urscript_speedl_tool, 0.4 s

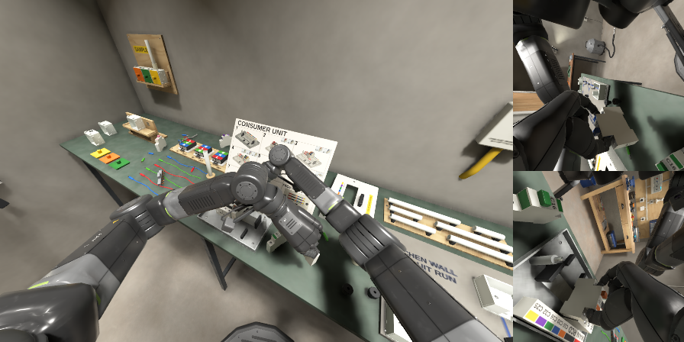R -59 481 393, -50 82 29, -51 0 -86, 26, tips 14 19 124, 15 74 125, 6 45 62, -10 43 56, -22 42 50. L 126 414 218, 49 82 30, -52 0 86, 25, tips 15 -20 124, 16 -74 125, 7 -45 62, -10 -42 56, -22 -42 51. Base. Head 10 39. Camera 571, 0 65 76, 100 0 0

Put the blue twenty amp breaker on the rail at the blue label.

speedl(in_tool([0.001, -0.001, 0.001, 0.00, 0.00, 0.00]), a=5) # right
rq_move(228) # right
set_thumb([0.000, 0.000, 0.000]) # right
set_index([0.000, 0.000, 0.000]) # right
set_middle([0.000, 0.000, 0.000]) # right
set_ring([0.000, 0.000, 0.000]) # right
set_little([0.000, 0.000, 0.000]) # right
speedl(in_tool([-0.008, 0.004, -0.034, 0.00, 0.00, 0.00]), a=5) # left
rq_move(229) # left
set_thumb([0.000, 0.000, 0.000]) # left
set_index([0.000, 0.000, 0.000]) # left
set_middle([0.000, 0.000, 0.000]) # left
set_ring([0.000, 0.000, 0.000]) # left
set_little([0.000, 0.000, 0.000]) # left
set_base([0.000, 0.000, 0.000])
set_head([0.00, 0.00])
